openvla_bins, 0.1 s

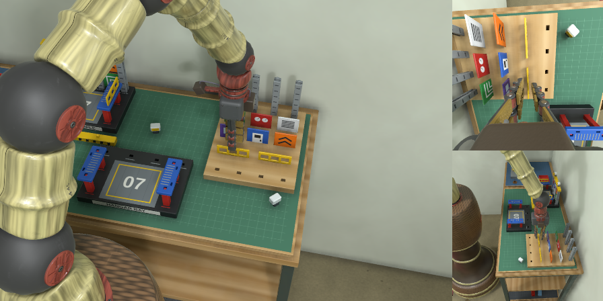R 17 -26 1335, 0 62 79, -20 77 -61, 18. Base. Camera 1094, 1 -65 -76

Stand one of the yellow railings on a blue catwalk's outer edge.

128 132 133 128 128 128 35 128 128 128
